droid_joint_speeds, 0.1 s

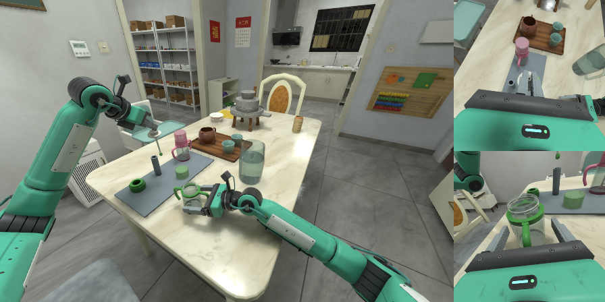R joints 49 16 -64 101 -104 32 -23, 541 188 810, 13 97 -22, 99 -14 0, 92. L joints 61 48 -20 107 -119 95 14, 661 354 1032, 71 -21 -67, -31 -95 -3, 7. Torso joints 450. Base. Camera 144 14 1264, 85 11 -52, 13 -99 0

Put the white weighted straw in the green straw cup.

[-0.01, 0.01, 0.02, 0.02, 0.02, 0.00, 0.04, 0.50, -0.09, -0.05, -0.04, 0.57, 0.12, 0.01, 0.15, 0.96, 0.000, 0.000, 0.000, 0.00]
